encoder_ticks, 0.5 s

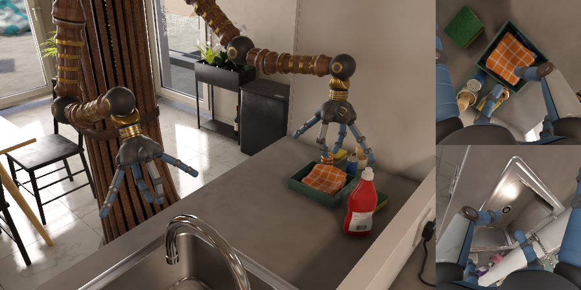R joints -47 -15 62 123 11 -87 8, 558 -435 1060, 45 -12 -88, 85 -24 47, 47, tips 0 -34 179, 145 0 158, 0 33 179, -144 0 160. L joints -6 44 2 53 9 -93 85, 851 114 1049, 5 -18 -98, -19 -97 17, 40, tips 0 30 179, 146 0 158, 0 -30 179, -146 0 158. Torso joints 632. Base. Camera 1223 -991 1686, -54 69 -48, 80 60 -3
1510,1875,2751,3449,2175,1057,2134,47,0,-34,179,145,0,158,0,33,179,-144,0,160,1975,2549,2068,2655,2150,989,3020,40,0,30,179,146,0,158,0,-30,179,-146,0,158,632,0,0,2048

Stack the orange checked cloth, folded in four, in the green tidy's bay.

1510,1875,2752,3449,2175,1057,2133,48,0,-33,179,146,0,158,0,33,179,-147,0,156,1968,2555,2065,2622,2145,1017,3025,40,0,30,179,145,0,159,0,-30,179,-146,0,157,632,0,0,2048
